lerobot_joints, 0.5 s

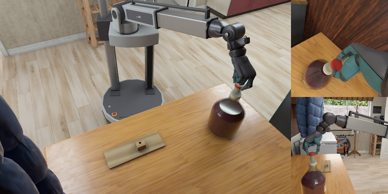R joints -36 102 301 -7 -66 11, 760 511 1088, -1 0 -100, 90 43 -1, 34, tips 15 18 122, 24 68 123, 6 67 122, -8 29 64, -17 31 56. Torso joints 634. Camera 1407 59 1694, -70 3 -71, 6 100 -1
{"j1.pos": -35.9, "j2.pos": 101.6, "j3.pos": 300.6, "j4.pos": -6.5, "j5.pos": -65.8, "j6.pos": 11.0, "grip.pos": 37, "thumb_x.pos": 15.2, "thumb_y.pos": 18.4, "thumb_z.pos": 121.9, "index_x.pos": 24.1, "index_y.pos": 68.0, "index_z.pos": 123.3, "middle_x.pos": 6.0, "middle_y.pos": 67.1, "middle_z.pos": 122.4, "ring_x.pos": -7.8, "ring_y.pos": 29.0, "ring_z.pos": 64.0, "little_x.pos": -16.7, "little_y.pos": 30.8, "little_z.pos": 56.1, "t1.pos": 634.0}

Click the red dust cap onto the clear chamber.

{"j1.pos": -35.9, "j2.pos": 101.6, "j3.pos": 300.4, "j4.pos": -6.5, "j5.pos": -65.8, "j6.pos": 11.0, "grip.pos": 44, "thumb_x.pos": 15.3, "thumb_y.pos": 13.4, "thumb_z.pos": 122.2, "index_x.pos": 24.1, "index_y.pos": 72.8, "index_z.pos": 123.5, "middle_x.pos": 6.0, "middle_y.pos": 71.6, "middle_z.pos": 122.7, "ring_x.pos": -7.8, "ring_y.pos": 28.4, "ring_z.pos": 64.3, "little_x.pos": -16.5, "little_y.pos": 30.6, "little_z.pos": 56.4, "t1.pos": 634.4}
